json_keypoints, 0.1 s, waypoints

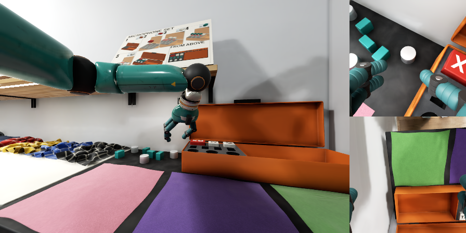R 394 -318 342, 0 0 -100, 0 100 0, 126, tips 0 -75 146, 12 74 147, -12 74 147. L 620 127 109, 56 34 -75, 49 -87 -2, 44, tips 0 25 146, 12 -34 147, -12 -39 148. Base. Head 15 0. Camera 178 23 184, 97 26 0, 26 -97 0
{"right": {"points": [394.1, -318.2, 461.7, 394.3, -391.4, 341.8, 394.1, -245.3, 341.6], "thumb": [0.0, -74.9, 145.6], "index": [11.5, 73.6, 146.7], "middle": [-11.5, 73.6, 146.7]}, "left": {"points": [552.7, 85.9, 199.1, 636.1, 98.8, 108.0, 604.7, 154.3, 109.5], "thumb": [0.0, 24.5, 145.9], "index": [11.5, -33.7, 146.5], "middle": [-11.5, -39.1, 147.6]}, "base": [0.0, 0.0, 0.000], "head": [0.262, 0.000]}

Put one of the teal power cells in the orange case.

{"right": {"points": [394.5, -318.0, 461.2, 394.5, -391.3, 341.3, 394.2, -245.2, 341.0]}, "left": {"points": [562.7, 116.6, 192.0, 641.1, 144.1, 99.7, 599.3, 192.5, 100.7], "index": [11.5, -33.4, 146.2], "middle": [-11.5, -37.4, 146.8]}, "base": [0.5, 0.0, 0.000], "head": [0.264, 0.002]}
